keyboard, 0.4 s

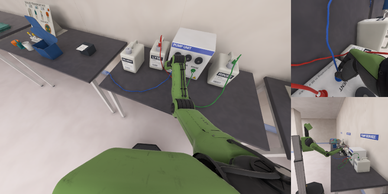R 226 533 618, 61 56 56, -79 46 40, 0, tips 18 38 124, 17 56 125, 7 45 63, -10 43 56. Base. Head 4 58. Camera 628, 0 85 53, 100 0 0

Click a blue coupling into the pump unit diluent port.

> f1 w1 thumb 0 3 -1 index 0 -2 -1
